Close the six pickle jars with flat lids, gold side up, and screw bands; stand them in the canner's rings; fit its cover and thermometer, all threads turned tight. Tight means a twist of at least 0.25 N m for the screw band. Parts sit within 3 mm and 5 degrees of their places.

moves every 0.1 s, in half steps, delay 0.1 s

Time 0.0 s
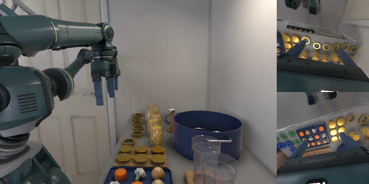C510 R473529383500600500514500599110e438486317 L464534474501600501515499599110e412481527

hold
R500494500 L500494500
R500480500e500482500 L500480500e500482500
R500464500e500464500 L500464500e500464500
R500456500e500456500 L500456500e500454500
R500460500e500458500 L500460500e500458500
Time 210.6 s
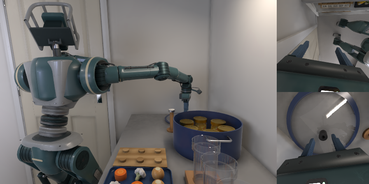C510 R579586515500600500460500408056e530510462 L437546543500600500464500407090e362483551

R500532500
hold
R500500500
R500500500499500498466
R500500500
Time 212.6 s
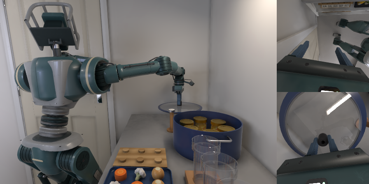C510 R565565519500600500462500408031e531500453 L437546543500600500464500407090e362483551

R439428516500496500500
R442432516
R448438516
R460450512501498502500
R473464508
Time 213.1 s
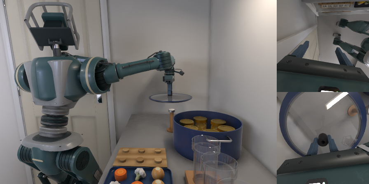C510 R551549523500600500464500407031e531495451 L437546543500600500464500407090e362483551

R487482503500498500500
R494492502
hold
hold
hold
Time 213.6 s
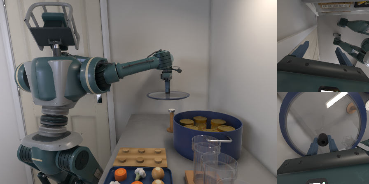C510 R549548524500600500465500406031e530494451 L437546543500600500464500407090e362483551

hold
B497499495
B489497481
B478494462
B470491449
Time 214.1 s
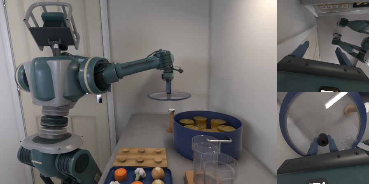C510 R553548512500600499460499408031e530494439 L442546537500600500459500409090e367483548

B469491445
B473492452
B482495468
B492497486
B493496486
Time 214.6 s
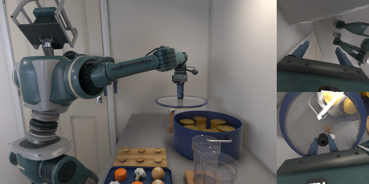C510 R559548474500600500447500415031e526495407 L453546516500600501446501416090e381483539

B485492470
B476488452
R501494486 B471486445
B472486448
B479489460
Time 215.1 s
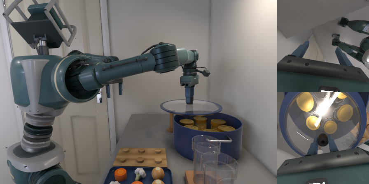C510 R563548435500600500434500425031e519495374 L464546492500600501433500425090e397483527

B489495479
hold
hold
hold
hold
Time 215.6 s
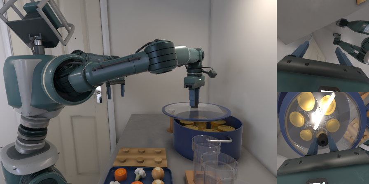C510 R562547427500600500432500427031e517494367 L466546488500600500431500428090e400483524

hold
hold
hold
R510496496
R524496495
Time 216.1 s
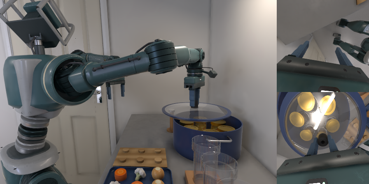C510 R563548426500600500431500427031e517495367 L466546487500600500431500428090e400483524

R539496493
R546496492
R542496493
R532496494
R516494497
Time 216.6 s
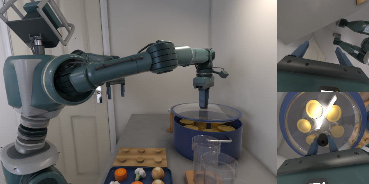C510 R574548424500600500431500427031e519494373 L466546487500600500431500428090e400483524

hold
hold
hold
hold
R498494501
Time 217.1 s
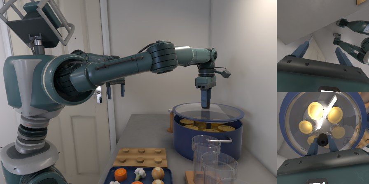C510 R574548424500600500431500427031e519494373 L466546487500600500431500428090e400483524

hold
hold
R498494501
hold
hold
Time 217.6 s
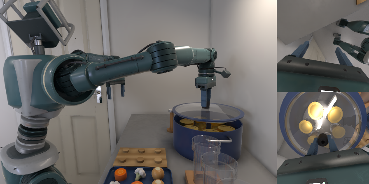C510 R574548424500600500431500427031e519494374 L466546487500600500431500428090e400483524

R498510501
R498526501
R500534500
R499532498
R499524498
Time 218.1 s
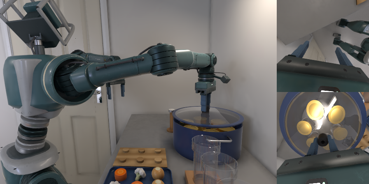C510 R574555424500600500431500427031e519497373 L466546487500600500431500428090e400483524

R499516498
R498510501
R498508501
hold
hold
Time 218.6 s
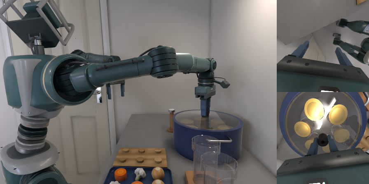C510 R574558424500600500431500427031e519498373 L466546487500600500431500428090e400483524

hold
R500500500
R500500500500500500521
hold
hold
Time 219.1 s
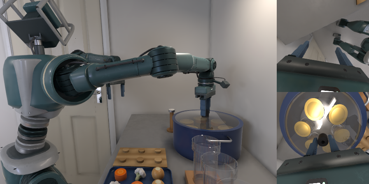C510 R574558425500600500431500427044e519498373 L466546487500600500431500428090e400483524

hold
R499496498
R500482500
R495466507
R479452537
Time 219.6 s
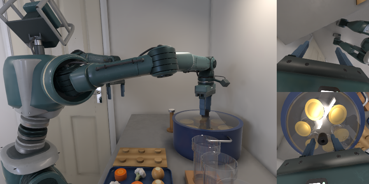C510 R574555425500600500431500427052e519497373 L466546487500600500431500428090e400483524

R460450570500500500506
R446472596e501472547
R439500607
R436516612
R434518613
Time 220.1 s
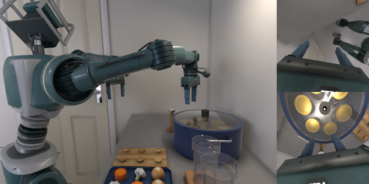C510 R560550449500600500431500427058e519492386 L466546487500600500431500428090e400483524

R435518610
R439516604
R455512582
R469508556
R484504527
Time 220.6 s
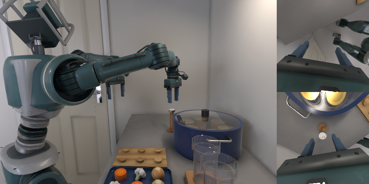C510 R546553473500600500431500427058e518492404 L466546488500600500431500428090e400483524

R494502508
R500500500
hold
hold
hold
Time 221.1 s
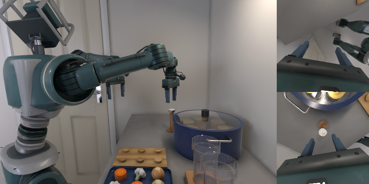C510 R546554474500600500431500427058e518492405 L466546487500600500431500428090e400483524

R502500499
hold
R502500499
hold
hold
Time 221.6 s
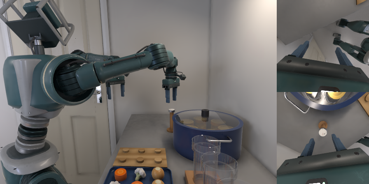C510 R546554474500600500431500427058e518492405 L466546487500600500431500428090e400483524

R502516499
R502534499
R502554499
R502564499
R502560499
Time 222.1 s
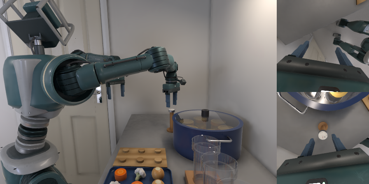C510 R546564474500600500431500427058e519497405 L466546487500600500431500428090e400483524

R502544499
R500522500
hold
hold
R500500500500500500470
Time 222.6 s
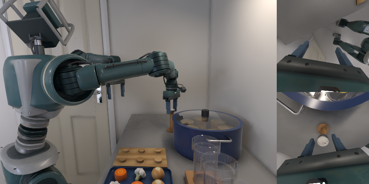C510 R546570474500600500431500427058e519499405 L466546487500600500431500428090e400483524

hold
hold
hold
hold
hold
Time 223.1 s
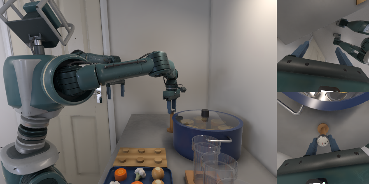C510 R546570474500600500431500427036e519499405 L466546487500600500431500428090e400483524

hold
R500500500500500500491
hold
hold
hold
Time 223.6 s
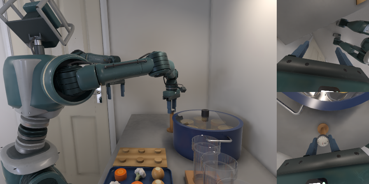C510 R546570474500600500431500427036e519499405 L466546487500600500431500428090e400483524

hold
R500478500e498486501
R500450500e496472498
R500416500e495462497
R500392500e492456497
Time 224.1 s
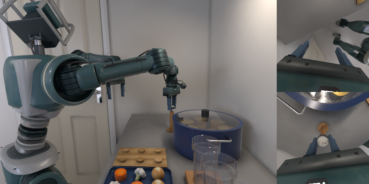C510 R546560474500600500431500427036e518494405 L466546487500600500431500428090e400483524

R500376497e489450499
R505376490e487452501
R520394462e493464477
R539418432e499472456
R554450404
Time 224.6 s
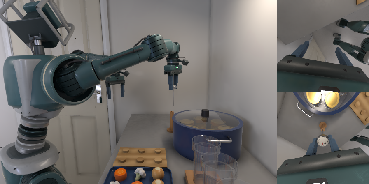C510 R551531466500600500431500427036e516484399 L466546488500600500431500428090e400483524

R561470393
R564482388
R563482389
R562482392
R558482399
